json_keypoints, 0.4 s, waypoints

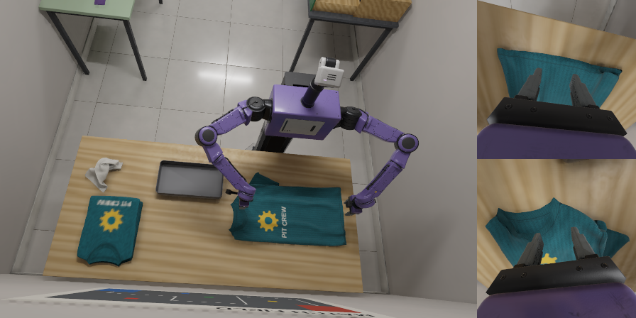R 466 -254 898, 1 0 -100, -100 -1 -1, 56. L 459 354 898, 1 1 -100, 100 1 1, 56. Base. Camera 851 -409 2479, -38 7 -92, -5 99 10
{"right": {"points": [464.9, -254.4, 1018.4, 503.9, -253.4, 898.7, 427.7, -254.3, 898.1]}, "left": {"points": [458.2, 353.0, 1018.2, 497.6, 354.0, 898.6, 421.2, 353.4, 897.8]}, "base": [0.0, 0.0, 0.000]}

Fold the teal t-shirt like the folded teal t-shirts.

{"right": {"points": [394.2, -249.0, 999.2, 432.2, -248.4, 879.1, 356.0, -249.0, 879.2]}, "left": {"points": [387.6, 349.3, 996.0, 426.2, 350.0, 876.1, 349.8, 349.5, 875.8]}}
